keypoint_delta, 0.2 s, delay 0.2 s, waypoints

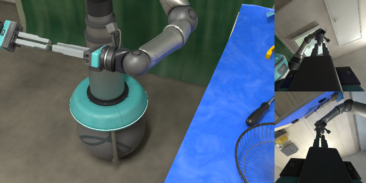R -271 614 857, 93 0 -36, 30 -54 78, 6. L -229 614 841, -94 1 35, -33 -35 -88, 13. Camera 823, -1 68 73, 100 2 0

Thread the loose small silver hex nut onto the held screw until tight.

R501501500501477503498520498 L500500501501530502498470495
